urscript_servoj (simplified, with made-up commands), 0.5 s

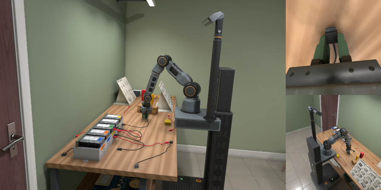R joints 19 42 120 -30 11 65, 430 -147 25, 10 -14 -99, -82 -58 0, 20. Torso joints 548. Base. Camera 217 1671 598, 13 -97 -20, -99 -14 3
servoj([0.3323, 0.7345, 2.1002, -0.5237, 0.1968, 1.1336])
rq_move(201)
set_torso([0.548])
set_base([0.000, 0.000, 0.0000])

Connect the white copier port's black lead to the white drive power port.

servoj([0.1774, 0.4284, 2.2733, -0.3188, 0.3135, 0.9052])
rq_move(255)
set_base([0.000, 0.000, -0.0001])
